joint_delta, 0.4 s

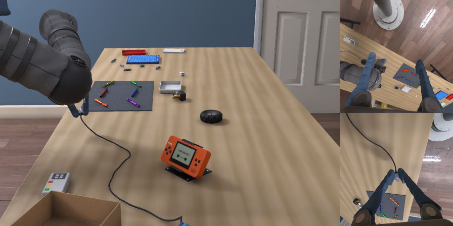R joints 52 26 -64 103 90 -122 50, 523 -91 69, 18 -1 -98, -81 56 -16, 10. L joints 113 28 -90 115 -103 111 -151, 394 51 358, 0 0 -100, 39 92 0, 124. Camera -152 -1161 506, 65 68 -34, 72 -70 -1

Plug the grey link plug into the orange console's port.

R450586543603386539792490 L500499500500500500500500
